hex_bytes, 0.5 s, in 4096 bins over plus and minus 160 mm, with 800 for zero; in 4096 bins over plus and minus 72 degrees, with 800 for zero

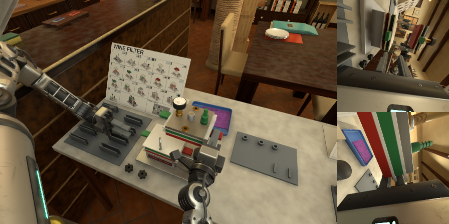R 141 461 371, 42 0 91, 3 -100 -1, 11. L -165 549 464, 90 12 -42, 11 -99 -5, 28. Base. Camera 662, -1 70 72, 100 1 0

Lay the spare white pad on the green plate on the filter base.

BAE6A67ED800800800FFF8077FC7FE800800800BF4800800800
